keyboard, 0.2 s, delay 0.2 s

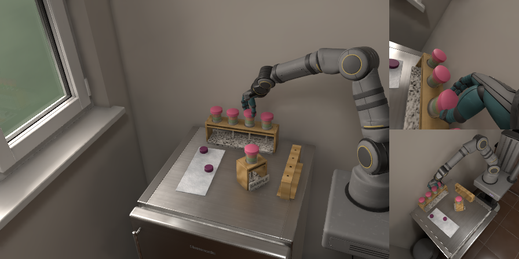R 156 744 1232, 0 100 0, -37 0 93, 42, tips 13 11 105, 19 66 105, 4 66 105. Base. Camera 906, -5 55 83, 100 8 0

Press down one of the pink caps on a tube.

> f5 z3 thumb 0 -7 0 index 0 6 0 middle 0 4 0
